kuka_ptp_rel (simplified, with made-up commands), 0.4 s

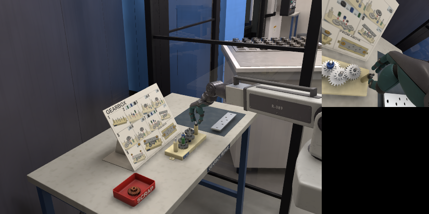R joints 22 83 91 2 -46 -3, 685 -236 104, 0 0 -100, 94 -34 0, 27, tips 15 27 121, 24 69 123, 6 69 123, -9 32 78, -18 32 70. Torso joints 711. Base. Camera 22 999 778, 53 -75 -39, -82 -57 -3

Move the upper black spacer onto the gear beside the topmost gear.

PTP_REL {A1 0.00, A2 -1.28, A3 2.5, A4 0.04, A5 1.28, A6 -0.06}
GRIP(27.3)
SET_middle({middle_x 0.0, middle_y -1.0, middle_z -0.5})
